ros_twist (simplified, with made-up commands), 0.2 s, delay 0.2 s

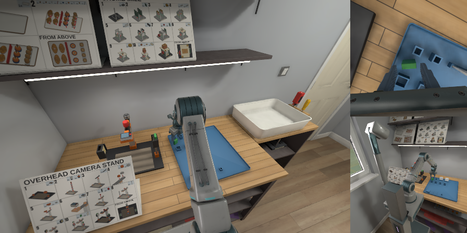R 679 -89 71, 12 7 -99, 49 -87 0, 47. Base. Camera 7 124 775, 77 -24 -59, -30 -96 0

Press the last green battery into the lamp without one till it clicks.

twist: {linear: {x: 0.000, y: 0.000, z: -0.041}, angular: {x: 0.00, y: 0.00, z: 0.00}}
gripper: {position: 0.047}
cmd_vel: {linear: {x: 0.000, y: 0.000}, angular: {z: 0.00}}
